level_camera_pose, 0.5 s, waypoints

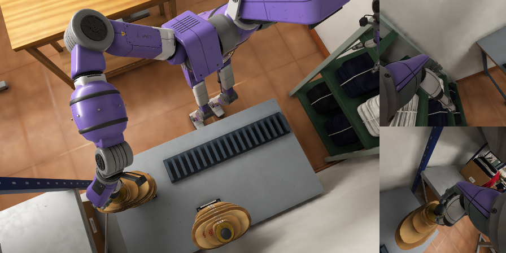R -237 760 -26, 0 100 0, -66 0 -75, 38, tips 16 20 124, 24 72 125, 6 73 125, -10 41 58. L 699 864 486, 0 100 0, -55 0 83, 96, tips 15 12 123, 21 -106 124, 4 -106 125, -13 -107 122. Base. Camera 1187, 0 97 23, 100 0 0
R441690244500600500434500425038t500500500i500500500m500500500r500500500 L675716372500600500445500583096t500500500i500500500m500500500r500500500 B500500500

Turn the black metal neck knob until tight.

R441690243500600500526500403040t499500500i500503500m500501501r500499508
